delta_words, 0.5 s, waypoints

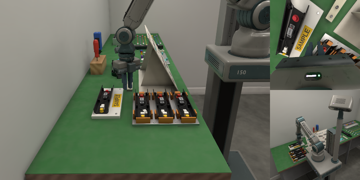R -38 379 902, 0 100 0, 82 0 57, 16. Base. Camera 446, -1 40 91, 100 1 0

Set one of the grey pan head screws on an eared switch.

R right 6 down 8 away 99 cw 34 B500500500
